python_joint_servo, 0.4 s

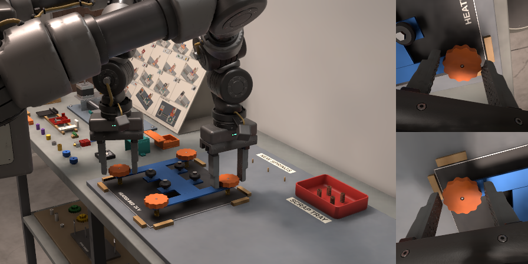R joints 108 3 -128 92 -52 17 -98, 536 -78 914, 0 0 -100, -99 -11 0, 56. L joints 100 4 -109 130 -69 -4 102, 344 67 915, 0 0 -100, -93 36 0, 55. Torso joints 740. Camera 15 -1104 1456, 38 86 -36, 91 -41 -1
right.servo_j([1.884, 0.058, -2.240, 1.603, -0.913, 0.294, -1.713])
right.gripper.move(0.056)
left.servo_j([1.753, 0.078, -1.903, 2.275, -1.211, -0.066, 1.787])
left.gripper.move(0.055)
torso.move(0.740)

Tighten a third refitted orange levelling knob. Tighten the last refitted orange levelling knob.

right.servo_j([1.888, 0.056, -2.248, 1.605, -0.903, 0.297, -2.512])
left.servo_j([1.743, 0.083, -1.892, 2.276, -1.224, -0.067, 2.584])
